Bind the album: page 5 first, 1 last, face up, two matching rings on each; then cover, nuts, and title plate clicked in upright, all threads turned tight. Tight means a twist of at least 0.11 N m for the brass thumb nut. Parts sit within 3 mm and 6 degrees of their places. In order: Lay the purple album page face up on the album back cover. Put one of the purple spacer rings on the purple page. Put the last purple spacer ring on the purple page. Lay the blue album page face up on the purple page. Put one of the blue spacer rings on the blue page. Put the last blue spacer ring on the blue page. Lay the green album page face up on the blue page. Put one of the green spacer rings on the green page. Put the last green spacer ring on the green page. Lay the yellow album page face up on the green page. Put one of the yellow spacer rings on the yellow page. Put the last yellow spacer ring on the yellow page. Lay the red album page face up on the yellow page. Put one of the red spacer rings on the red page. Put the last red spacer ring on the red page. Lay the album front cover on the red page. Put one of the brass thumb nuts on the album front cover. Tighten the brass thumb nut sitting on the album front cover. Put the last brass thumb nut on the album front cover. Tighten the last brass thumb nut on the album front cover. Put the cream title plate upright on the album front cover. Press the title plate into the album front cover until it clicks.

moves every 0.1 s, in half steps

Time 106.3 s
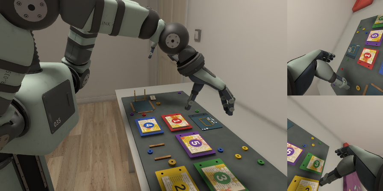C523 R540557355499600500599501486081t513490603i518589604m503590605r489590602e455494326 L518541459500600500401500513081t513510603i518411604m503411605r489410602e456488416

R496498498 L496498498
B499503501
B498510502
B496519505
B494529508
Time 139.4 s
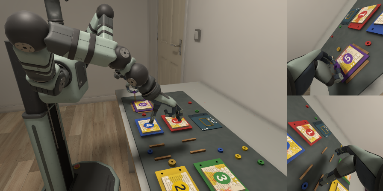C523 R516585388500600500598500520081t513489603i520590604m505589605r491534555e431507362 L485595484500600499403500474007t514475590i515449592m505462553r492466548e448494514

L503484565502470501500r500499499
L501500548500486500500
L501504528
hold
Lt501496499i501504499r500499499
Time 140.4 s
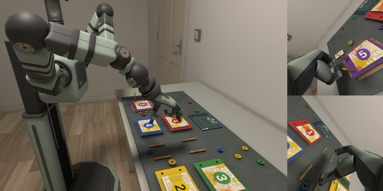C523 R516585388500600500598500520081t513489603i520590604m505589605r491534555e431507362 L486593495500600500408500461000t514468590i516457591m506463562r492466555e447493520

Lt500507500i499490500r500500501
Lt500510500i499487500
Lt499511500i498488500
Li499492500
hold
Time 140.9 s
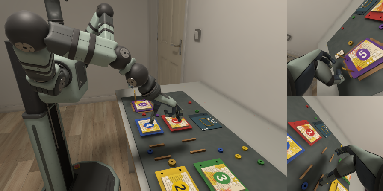C523 R516585388500600500598500520081t513489603i520590604m505589605r491534555e431507362 L486593495500600500408500461015t514480590i514441592m506464562r492466555e447493520

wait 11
L497500501
hold
hold
L510500482500504500500
L525504461500510500500
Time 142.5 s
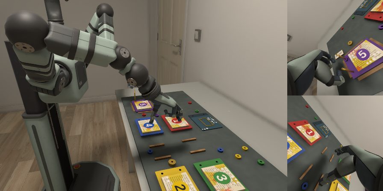C523 R516585388500600500598500520081t513489603i520590604m505589605r491534555e431507362 L487594493500600500408500462017t514481590i514440591m506464562r492466555e447493519

L541514438500516500500
L549524426500518500500
L555528420500520500500
L555530420498522499500
L555532420498522499500
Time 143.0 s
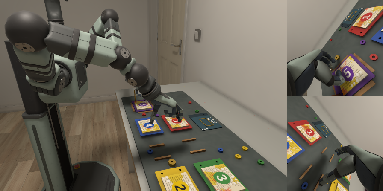C523 R516585388500600500598500520081t513489603i520590604m505589605r491534555e431507362 L500600474500600500403500477017t514481590i514440591m506464562r492466555e455501507

L555532420498520499500
L551532423498518499500
L547530430498518499500e533556465
L536528447500514500500e536558481
L524526465e531550489
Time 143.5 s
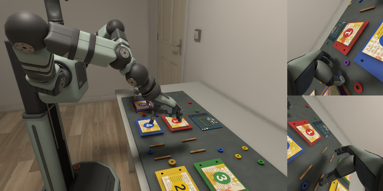C523 R516585388500600500598500520081t513489603i520590604m505589605r491534555e431507362 L513608455500600500400500493017t514481590i514440591m506464562r492466555e463514497

L511516483498502499500e517532493
Le507512499
hold
hold
L497510496e510518499
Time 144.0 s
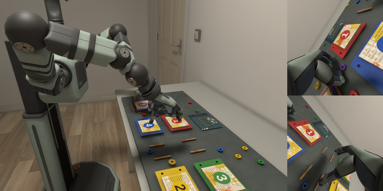C523 R516585388500600500598500520081t513489603i520590604m505589605r491534555e431507362 L515610453500600500400500494017t514481590i514440591m506464562r492466555e466518497

L498520492e517532498
L497526494e519536499
L497522496t501498500i500502500e513528500
L497514501t501495500i500505500e509520500
L499506502
